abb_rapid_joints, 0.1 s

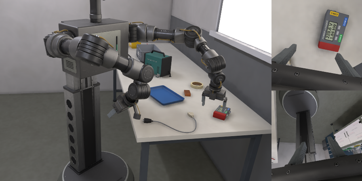R joints 102 14 -122 97 -72 49 162, 382 -160 959, -66 -5 -75, 7 -100 0, 60. L joints 95 29 -127 64 -69 10 45, 608 419 874, -3 21 -98, 99 15 0, 110. Torso joints 753. Base. Camera 1153 -863 1538, -62 67 -40, 73 69 4
T_ROB_R: MoveAbsJ [102.0,13.7,-122.2,96.7,-72.0,48.8,161.8], vmax, fine, tool0;
T_ROB_R: g_MoveTo 60.4;
T_ROB_L: MoveAbsJ [95.2,29.1,-127.4,64.5,-68.6,10.1,45.2], vmax, fine, tool0;
T_ROB_L: g_MoveTo 110.0;
Set_torso [752.7];
Set_base [0.0,0.0,0.0];

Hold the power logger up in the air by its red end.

T_ROB_R: MoveAbsJ [101.8,12.4,-123.4,93.9,-72.4,50.0,159.7], vmax, fine, tool0;
T_ROB_L: MoveAbsJ [94.1,27.5,-128.0,60.8,-68.3,11.7,43.6], vmax, fine, tool0;
Set_base [-0.9,0.0,-0.2];
